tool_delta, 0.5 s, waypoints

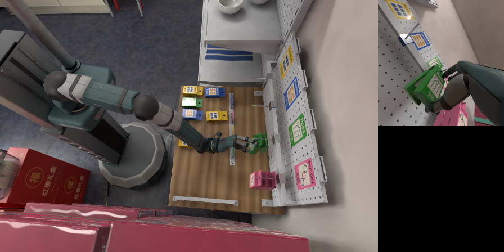R 207 806 254, 94 7 -34, 10 -99 8, 51, tips 15 1 125, 15 92 126, 6 44 65. Base. Camera 981, -7 91 41, 100 7 0

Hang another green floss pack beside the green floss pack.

R500500500500500500505t500495500i500505500m500500500 B500500500
